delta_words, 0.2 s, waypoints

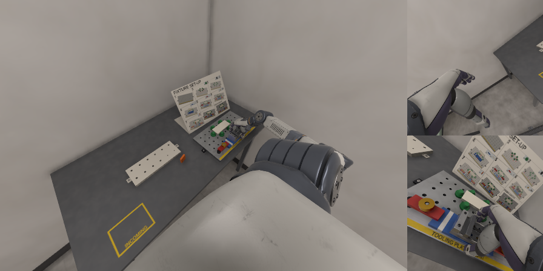R 213 666 574, -6 100 -4, -69 -1 73, 67, tips 15 5 125, 24 88 126, 6 88 125, -10 41 59, -22 41 54. L -561 237 -238, 0 100 0, 71 0 -71, 96, tips 15 12 123, 21 -106 124, 4 -106 125, -13 -107 122, -28 -104 102. Base. Head -45 50. Camera 721, 0 77 64, 100 0 0

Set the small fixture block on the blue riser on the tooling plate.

R down 1 tipaway 0 close 2t500501500i500500500m500500500r500499506l501499503 L right 0 B500500500 E501500
